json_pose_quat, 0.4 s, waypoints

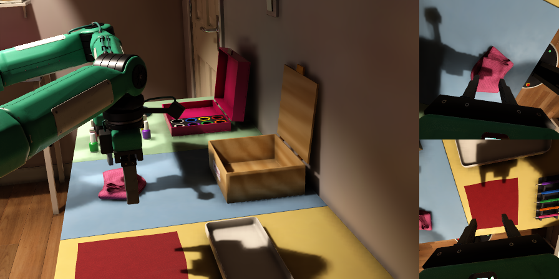R 505 -313 922, 0 0 -100, 3 -100 0, 58. L 488 8 864, 0 0 -100, -98 -17 0, 46. Base. Camera 512 -1190 1312, 15 93 -33, 98 -17 -4
{"right": {"position": [0.505, -0.313, 0.922], "rotation": [0.000, -1.000, -0.016, -0.002], "gripper": 0.058}, "left": {"position": [0.488, 0.008, 0.864], "rotation": [0.000, 0.766, -0.643, -0.002], "gripper": 0.046}, "base": [0.000, 0.000, 0.000]}

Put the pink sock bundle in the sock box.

{"right": {"position": [0.505, -0.314, 0.923], "rotation": [-0.001, -1.000, -0.016, -0.002]}, "left": {"position": [0.488, 0.007, 0.864], "rotation": [0.000, 0.705, -0.709, -0.003]}}
